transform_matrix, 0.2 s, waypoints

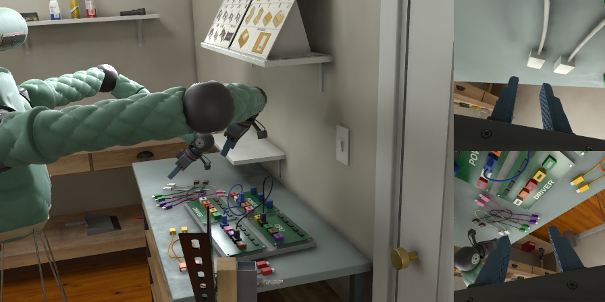R 753 19 275, -27 47 -84, -69 -70 -17, 49. L 647 487 56, -60 37 -71, -53 -85 0, 29. Base. Camera 261 -1561 745, 28 92 -28, 95 -31 -5
right matrix: 0.671 -0.689 -0.274 0.753 -0.529 -0.704 0.475 0.019 -0.520 -0.174 -0.836 0.275; gripper: 0.049
left matrix: 0.600 -0.530 -0.599 0.647 -0.377 -0.848 0.373 0.487 -0.706 0.002 -0.708 0.056; gripper: 0.029
base: 0.000 0.000 0.000

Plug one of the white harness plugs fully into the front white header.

right matrix: 0.671 -0.689 -0.274 0.755 -0.529 -0.704 0.474 0.019 -0.520 -0.173 -0.837 0.274
left matrix: 0.599 -0.530 -0.600 0.648 -0.377 -0.848 0.373 0.487 -0.706 0.002 -0.708 0.055
